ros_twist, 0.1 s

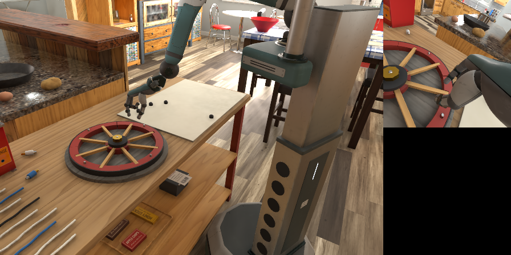R 383 505 96, -16 29 -94, 85 52 2, 18, tips 15 24 124, 15 69 125, 7 44 74. Base. Camera -560 927 617, 69 -53 -49, -58 -81 5

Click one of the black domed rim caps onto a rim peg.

twist: {linear: {x: 0.149, y: -0.223, z: 0.005}, angular: {x: 0.18, y: 0.10, z: -0.63}}
gripper: {position: 0.019}
thumb: {thumb_x: 0.002, thumb_y: -0.012, thumb_z: -0.002}
index: {index_x: 0.011, index_y: 0.004, index_z: -0.001}
middle: {middle_x: 0.000, middle_y: 0.000, middle_z: 0.000}
cmd_vel: {linear: {x: 0.000, y: 0.000}, angular: {z: 0.00}}
